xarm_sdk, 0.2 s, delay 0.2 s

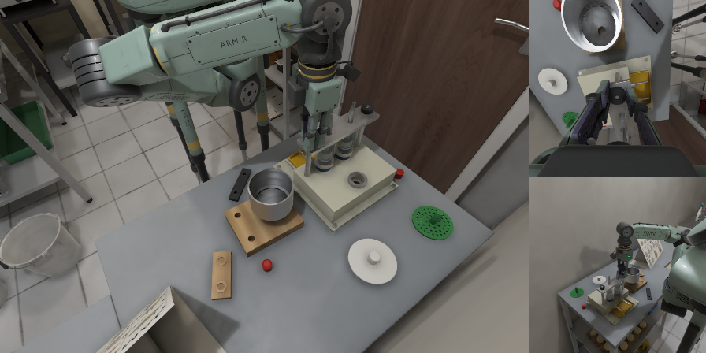R 530 31 192, 0 0 -100, -99 15 0, 26. Base. Camera 868 -249 609, -56 27 -78, 50 86 -6
arm.set_servo_cartesian([530.4, 30.9, 191.6, 179.9, 0.0, -98.6])
arm.set_gripper_position(182)
base.move(0.0, 0.0, 0.0)

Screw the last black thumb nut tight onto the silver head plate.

arm.set_servo_cartesian([530.8, 30.0, 191.6, 180.0, 0.0, -74.3])
arm.set_gripper_position(233)
base.move(-0.1, 0.0, 0.0)
